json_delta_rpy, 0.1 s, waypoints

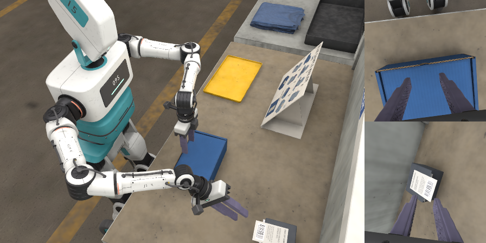R 725 -279 174, 68 12 -72, -71 -15 -69, 34. L 441 -17 130, 0 -1 -100, 5 100 -1, 60. Base. Camera 794 -795 1187, -29 62 -73, 93 36 -7

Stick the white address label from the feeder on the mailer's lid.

{"right": {"position": {"x": 21.6, "y": -13.7, "z": 2.3}, "rotation": {"roll": 1.7, "pitch": -5.7, "yaw": 11.2}}, "left": {"position": {"x": 0.4, "y": 0.1, "z": -0.6}, "rotation": {"roll": 0.1, "pitch": 0.1, "yaw": 0.3}}, "base": {"forward": -0.2, "left": -0.1, "turn_left": 0.0}}
